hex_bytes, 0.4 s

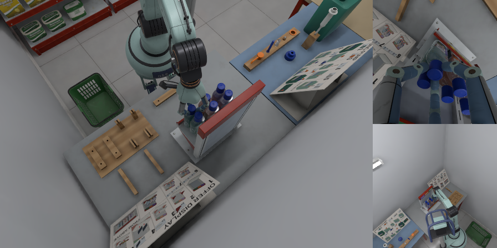R 27 695 319, 6 99 -14, 66 7 75, 29, tips 0 -22 145, 20 12 146, -20 11 146. Base. Camera 975, 1 94 35, 100 -1 0

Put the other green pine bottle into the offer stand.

800800800800800800B348007BC80782981B80E7CA81D80D800800800
